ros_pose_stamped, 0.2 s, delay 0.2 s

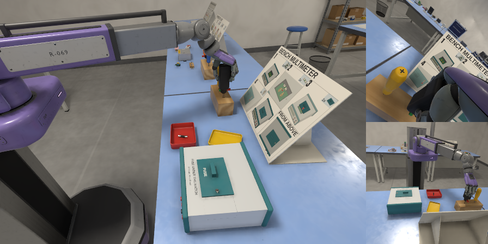R 809 120 167, 0 0 -100, 98 -19 0, 37, tips 15 20 122, 21 71 123, 4 72 123, -12 69 120, -28 73 108. Camera 485 -587 517, 13 78 -61, 97 -22 -7
pose: {position: {x: 0.8090, y: 0.1202, z: 0.1671}, orientation: {x: -0.771, y: -0.637, z: 0.000, w: 0.001}}
gripper: {position: 0.0368}
thumb: {thumb_x: 0.0154, thumb_y: 0.0196, thumb_z: 0.1217}
index: {index_x: 0.0207, index_y: 0.0711, index_z: 0.1232}
middle: {middle_x: 0.0042, middle_y: 0.0718, middle_z: 0.1228}
ring: {ring_x: -0.0122, ring_y: 0.0686, ring_z: 0.1195}
little: {little_x: -0.0279, little_y: 0.0725, little_z: 0.1078}

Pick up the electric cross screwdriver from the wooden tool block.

pose: {position: {x: 0.8092, y: 0.1202, z: 0.1726}, orientation: {x: -0.771, y: -0.637, z: 0.000, w: 0.001}}
gripper: {position: 0.0212}
thumb: {thumb_x: 0.0194, thumb_y: 0.0576, thumb_z: 0.1067}
index: {index_x: 0.0207, index_y: 0.0471, index_z: 0.1172}
middle: {middle_x: 0.0042, middle_y: 0.0578, middle_z: 0.1188}
ring: {ring_x: -0.0125, ring_y: 0.0616, ring_z: 0.1176}
little: {little_x: -0.0279, little_y: 0.0657, little_z: 0.1080}
